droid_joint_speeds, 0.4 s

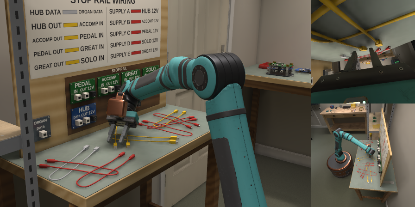R joints 30 18 94 36 104 -136, 678 -210 885, -17 75 -64, -97 -23 0, 37. Base. Camera -80 788 1374, 49 -83 -27, -86 -51 1

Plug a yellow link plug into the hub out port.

[0.00, 0.00, 0.00, 0.00, -0.01, 0.00, 0.67, 0.000, 0.000, 0.000]
